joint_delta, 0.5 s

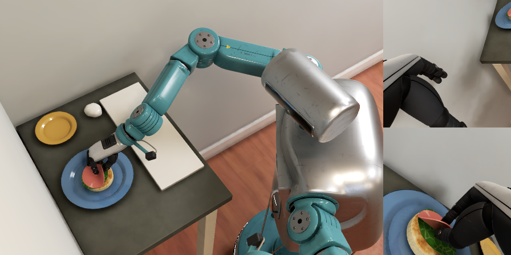R joints 116 11 -103 81 -127 47 -113, 679 55 49, 28 13 -95, 87 39 31, 0, tips 16 37 123, 17 52 126, 7 44 67. L joints 56 112 3 109 113 -89 18, 377 442 268, 0 0 -100, -100 0 0, 96, tips 15 12 123, 21 -106 124, 4 -106 125. Torso joints 171. Base. Camera 358 676 1156, 5 -58 -81, -100 -9 0

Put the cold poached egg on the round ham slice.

R510513503530498513511551t500464501i499540500m500500505 B500500500
